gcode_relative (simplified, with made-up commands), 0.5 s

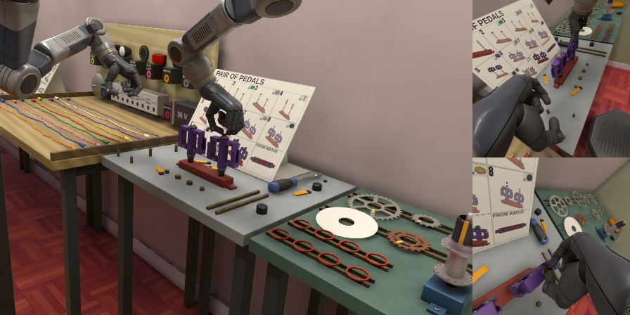R 459 -78 134, 0 -1 -100, 50 -86 1, 0, tips 17 35 107, 19 55 109, 7 45 66, -10 42 58, -22 41 53. L 370 265 179, -32 -34 -88, -72 69 0, 14, tips 18 -27 106, 17 -67 108, 6 -44 74, -10 -40 66, -21 -39 60. Base. Camera -260 -757 390, 72 63 -30, 68 -73 9

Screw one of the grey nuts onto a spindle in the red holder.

T1 G91 G1 X-2.1 Y1.9 Z0.3 A0.2 B0.0 C-36.5 S0.0
T1 M100 (thumb) -1.8 -12.0 8.0
T1 M100 (index) -2.3 11.1 8.0
T1 M100 (middle) 0.0 0.0 -1.0
T1 M100 (little) 0.6 0.4 -1.3
